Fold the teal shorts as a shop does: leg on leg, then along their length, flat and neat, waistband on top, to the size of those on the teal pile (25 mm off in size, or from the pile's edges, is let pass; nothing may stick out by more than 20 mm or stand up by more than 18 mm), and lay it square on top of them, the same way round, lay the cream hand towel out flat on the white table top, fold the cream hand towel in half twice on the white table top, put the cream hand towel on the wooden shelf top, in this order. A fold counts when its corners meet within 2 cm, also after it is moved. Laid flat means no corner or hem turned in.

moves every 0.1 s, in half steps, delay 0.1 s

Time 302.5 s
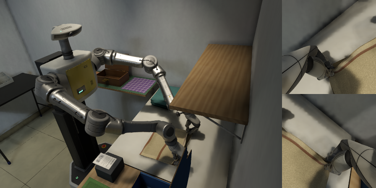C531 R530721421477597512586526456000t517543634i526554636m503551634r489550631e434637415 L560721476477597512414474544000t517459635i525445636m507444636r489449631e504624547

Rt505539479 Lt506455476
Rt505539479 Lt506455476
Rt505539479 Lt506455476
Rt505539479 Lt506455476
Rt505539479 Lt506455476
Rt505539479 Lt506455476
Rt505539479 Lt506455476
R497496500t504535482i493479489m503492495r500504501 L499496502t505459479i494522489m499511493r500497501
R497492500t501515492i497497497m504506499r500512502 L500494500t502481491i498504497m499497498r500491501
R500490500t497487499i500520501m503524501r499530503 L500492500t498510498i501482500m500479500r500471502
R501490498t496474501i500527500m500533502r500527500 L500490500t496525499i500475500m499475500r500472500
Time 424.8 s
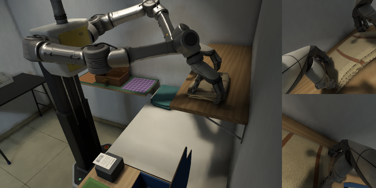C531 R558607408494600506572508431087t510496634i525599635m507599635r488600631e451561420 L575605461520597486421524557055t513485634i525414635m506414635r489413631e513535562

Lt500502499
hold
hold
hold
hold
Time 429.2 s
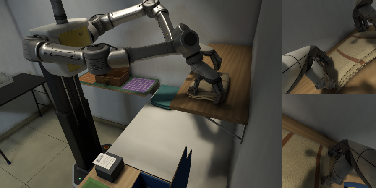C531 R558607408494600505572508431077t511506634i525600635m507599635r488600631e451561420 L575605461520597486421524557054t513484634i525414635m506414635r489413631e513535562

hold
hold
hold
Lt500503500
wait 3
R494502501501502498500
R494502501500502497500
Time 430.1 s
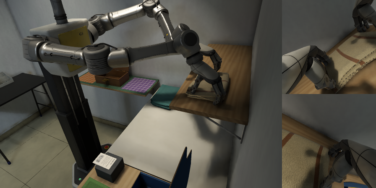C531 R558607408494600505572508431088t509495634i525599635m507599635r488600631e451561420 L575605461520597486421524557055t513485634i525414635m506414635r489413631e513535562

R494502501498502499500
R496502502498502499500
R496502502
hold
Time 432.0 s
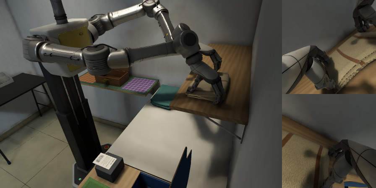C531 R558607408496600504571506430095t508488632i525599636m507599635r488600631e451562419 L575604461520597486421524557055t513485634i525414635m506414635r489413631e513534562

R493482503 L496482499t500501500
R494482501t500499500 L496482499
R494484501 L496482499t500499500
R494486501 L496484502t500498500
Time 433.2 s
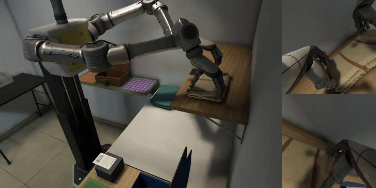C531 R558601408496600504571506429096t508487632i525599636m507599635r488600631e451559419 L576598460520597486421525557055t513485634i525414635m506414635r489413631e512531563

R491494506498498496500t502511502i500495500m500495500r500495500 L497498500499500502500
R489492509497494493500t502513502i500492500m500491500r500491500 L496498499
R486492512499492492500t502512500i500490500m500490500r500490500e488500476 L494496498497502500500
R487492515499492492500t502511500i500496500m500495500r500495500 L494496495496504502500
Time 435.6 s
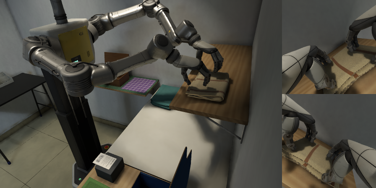C531 R553601428529596506588476459054t513515634i525586635m507586635r489587631e435571398 L573600452509596474426524563055t513485634i525414635m506414635r489413631e513535561

hold
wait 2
R498498499
hold
hold
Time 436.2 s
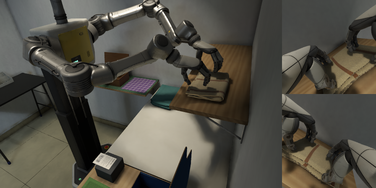C531 R553601428529596506588476459054t513515634i525586635m507586635r489587631e434571398 L573600452509596474426524563055t513485634i525414635m506414635r489413631e513535561

hold
R497500500
R497502500 L497502500
R497504500 L497504500
R499506502 L496506502e499502487
R500508500 L496508502
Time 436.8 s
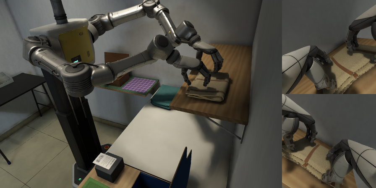C531 R553602428529596506588476459054t513515634i525586635m507586635r489587631e435571398 L573601452509596474426524563055t513485634i525414635m506414635r489413631e513535561

R498508499e504504505 L494510501
R497508500e502502504 L496510499
R497506500e504504505 L496508499
R497506500e505504506 L496504502
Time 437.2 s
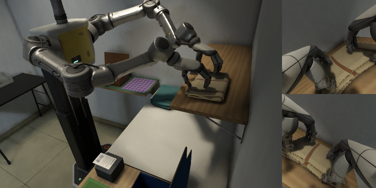C531 R554604428529596506588476459054t513515634i525586635m507586635r489587631e435572398 L573603452509596474426524563055t513485634i525414635m506414635r489413631e514536561

R498504499 L496502502
hold
R497500500
L499500502
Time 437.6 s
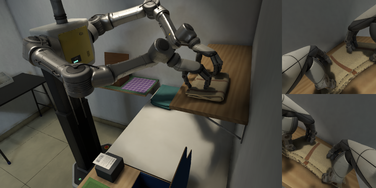C531 R554605428529596506588476459054t513515634i525586635m507586635r489587631e435572398 L573604452509596474426524563054t513485634i525414635m506414635r489413631e514537561

L498500503
L499500504
L498500506
L500500507
hold
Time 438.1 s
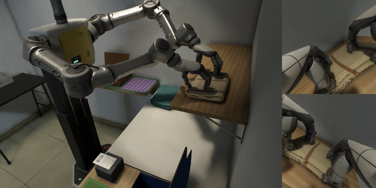C531 R554605428529596506588476459054t513515634i525586635m507586635r489587631e435572398 L573604453509596474426524563054t513484634i525414635m506414635r489413631e514537561

L499498504
hold
hold
hold
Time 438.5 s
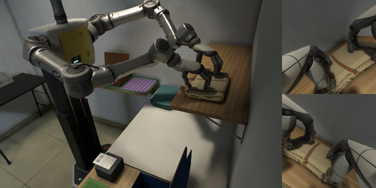C531 R554605428529596506588476459054t513515634i525586635m507586635r489587631e435572398 L573604454509596474426524563054t513484634i525414635m506414635r489413631e514537562

R496498502
Lt500502500
R494500501
R494500501
R493498503
R495498504 L496498502
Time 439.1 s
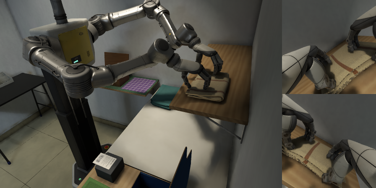C531 R553605428529596506588476459054t513515634i525586635m507586635r489587631e434573398 L573604454509596474426524563054t513484634i525414635m506414635r489413631e514537562

L498498503
L498498503
L498498506t500502500
L498498506
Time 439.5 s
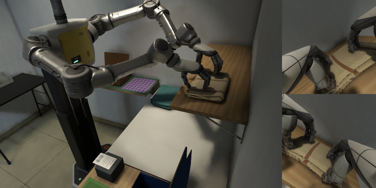C531 R553605428529596506588476459054t513515634i525586635m507586635r489587631e434573398 L573604454509596474426524563054t513484634i525414635m506414635r489413631e514537562

L498500506
L499500504
hold
hold
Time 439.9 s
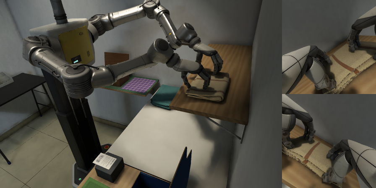C531 R553605428529596506588476459054t513515634i525586635m507586635r489587631e434573398 L574604455509596474426524563055t513485634i525414635m506414635r489413631e514537563

hold
hold
hold
L496500502
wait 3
L498500503
L498500506
hold
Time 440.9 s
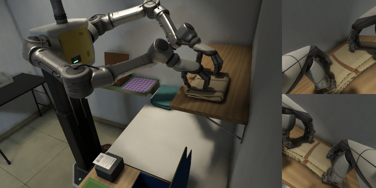C531 R553605428529596506588476459054t513515634i525586635m507586635r489587631e434573398 L574604455509596474426524563055t513485634i525414635m506414635r489413631e514537563

L498498506
L498498506
L498500506t500501501
L498500506
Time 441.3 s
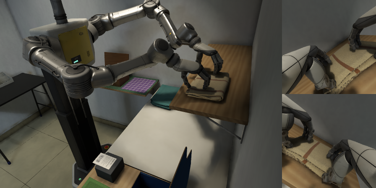C531 R553605428529596506588476459054t513515634i525586635m507586635r489587631e434573398 L574604456509596474426524563055t513485634i525414635m506414635r489413631e514537564

hold
hold
hold
R497500500 L498498503
Lt500502499
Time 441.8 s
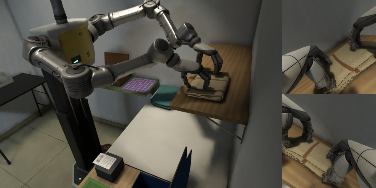C531 R553605428529596506588476459054t513515634i525586635m507586635r489587631e434573398 L574604456509596474426524563054t513484635i525414635m506414635r489413631e514537564

R498500499
R498500499
hold
R497500500
hold
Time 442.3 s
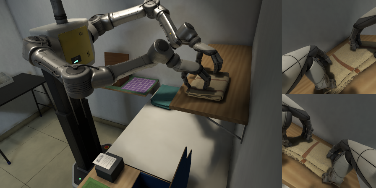C531 R553606428529596506588476459054t513515634i525586635m507586635r489587631e434573398 L575604457509596474426524563054t513484634i525414635m506414635r489413631e514537564

L498498503
L498498506
L500498507
L500500507
hold
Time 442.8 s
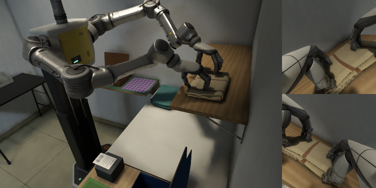C531 R553606428529596506588476459054t513515634i525586635m507586635r489587631e434573398 L575604457509596474426524563054t513484634i525414635m506414635r489413631e514537565

Lt500502501
hold
hold
L496496502
L496494502
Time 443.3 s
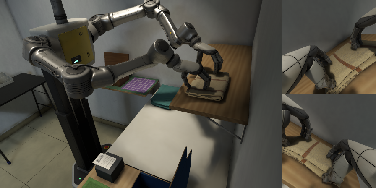C531 R553606428529596506588476459054t513515634i525586635m507586635r489587631e434573398 L575604458509596474426524563055t513485634i525414635m506414635r489413631e514537565

L497492500
L497490500
L497486500
L496484502t500501499
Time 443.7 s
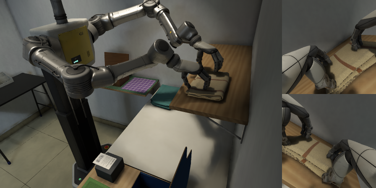C531 R553606428529596506588476459054t513515634i525586635m507586635r489587631e434573398 L575602458509596474426524563056t513486635i525414635m506414635r489413631e514536565

R496496502 L494484501t500499499
R496494502 L494486501
R497490500 L496486499
R497488500 L497484500
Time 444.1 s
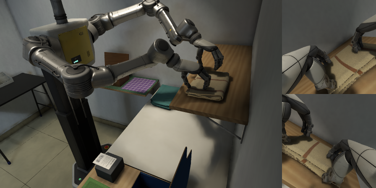C531 R553605428529596506588476459054t513515634i525586635m507586635r489587631e434573398 L575599458509596474426524563055t513485634i525414635m506414635r489413631e513534565

R494486501 L497486500
R494484501 L496488502
R494480501 L494490501
R493478503 L494492501
